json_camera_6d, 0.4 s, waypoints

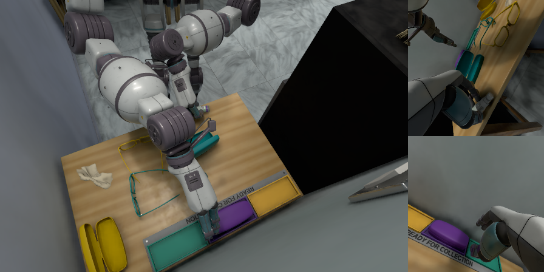R -4 193 599, 2 60 80, 38 74 -56, 62, tips 22 45 152, 30 128 154, 5 127 155. L -29 -107 841, 39 31 87, -19 -89 41, 20, tips 21 -37 154, 34 -79 155, 9 -76 155. Base. Camera 743, 6 -43 -90
{"right": {"position": [-0.004, 0.193, 0.599], "rotation": [0.925, -0.316, 0.212, 0.379, 0.739, -0.557], "gripper": 0.062, "thumb": [0.022, 0.045, 0.152], "index": [0.030, 0.128, 0.154], "middle": [0.005, 0.127, 0.155]}, "left": {"position": [-0.029, -0.107, 0.841], "rotation": [-0.901, 0.326, 0.286, -0.193, -0.893, 0.407], "gripper": 0.020, "thumb": [0.021, -0.037, 0.154], "index": [0.034, -0.079, 0.155], "middle": [0.009, -0.076, 0.155]}, "base": [0.000, 0.000, 0.000]}

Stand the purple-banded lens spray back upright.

{"right": {"position": [-0.004, 0.193, 0.599], "rotation": [0.923, -0.319, 0.215, 0.384, 0.739, -0.553], "gripper": 0.062, "thumb": [0.022, 0.045, 0.152], "index": [0.031, 0.128, 0.154], "middle": [0.005, 0.126, 0.155]}, "left": {"position": [-0.029, -0.107, 0.841], "rotation": [-0.900, 0.324, 0.291, -0.190, -0.894, 0.405], "gripper": 0.003, "thumb": [0.022, -0.049, 0.150], "index": [0.033, -0.073, 0.154], "middle": [0.009, -0.071, 0.153]}, "base": [0.000, 0.000, 0.000]}
